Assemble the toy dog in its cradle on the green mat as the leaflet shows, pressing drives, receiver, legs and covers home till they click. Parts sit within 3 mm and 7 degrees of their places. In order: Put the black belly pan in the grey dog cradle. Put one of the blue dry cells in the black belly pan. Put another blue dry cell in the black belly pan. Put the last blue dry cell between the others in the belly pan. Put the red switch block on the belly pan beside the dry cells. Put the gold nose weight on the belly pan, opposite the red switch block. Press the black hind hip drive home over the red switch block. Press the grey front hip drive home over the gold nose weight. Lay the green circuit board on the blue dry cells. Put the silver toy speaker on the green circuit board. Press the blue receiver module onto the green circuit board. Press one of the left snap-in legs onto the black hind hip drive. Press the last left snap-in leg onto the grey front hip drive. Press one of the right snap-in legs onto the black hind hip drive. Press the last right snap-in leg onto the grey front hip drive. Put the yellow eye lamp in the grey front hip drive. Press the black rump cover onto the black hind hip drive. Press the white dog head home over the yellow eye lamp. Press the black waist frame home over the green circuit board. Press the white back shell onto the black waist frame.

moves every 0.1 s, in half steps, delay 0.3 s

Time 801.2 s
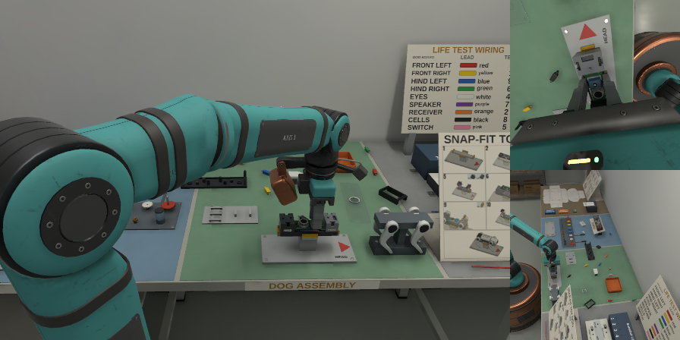C529 R536633429500600500504500400028

R500484498500500500513
R502468498
R514446501500504500500
R528434505500512500500
R548444510500532500500
R562466513500554500500
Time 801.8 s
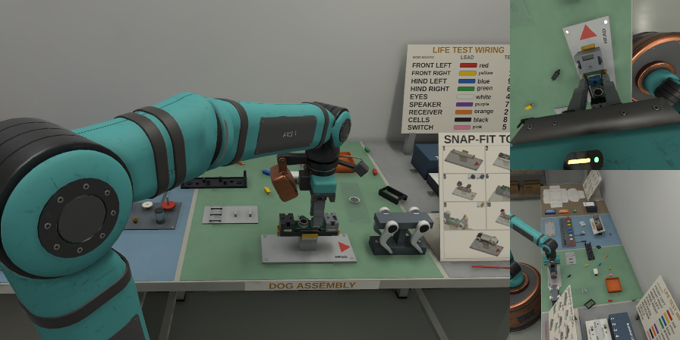C529 R536628429500600500504500400028

R567486514500570500500
R564496514500576500500
R560498510500578498500
R556498511499578498500
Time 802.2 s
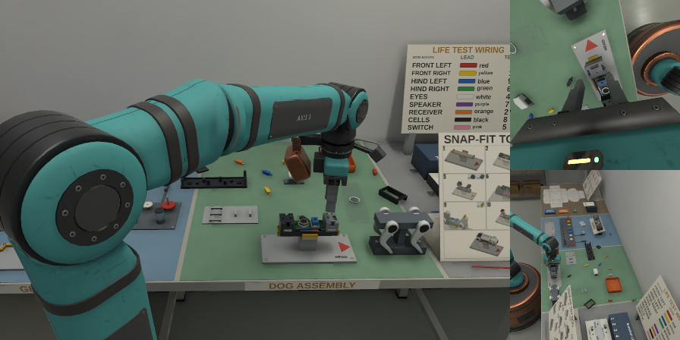C529 R548621432500600500469500405041

R555498509499578498500
R554498510502578499500
R556498511501578499500
R556498511501578498500
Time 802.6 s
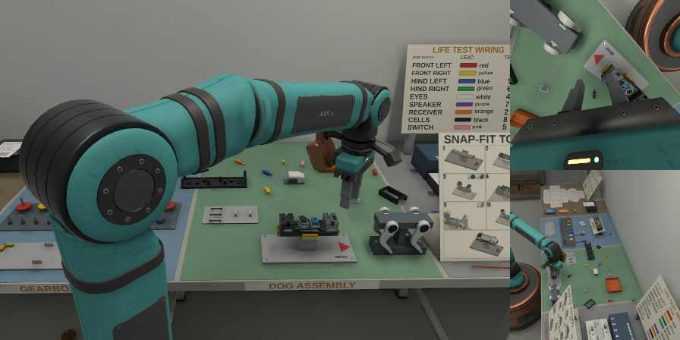C529 R557621434500600499432499427041

R557498511500574500500
R556498512500568500500
R556498511501556498500
R547500509500542498500
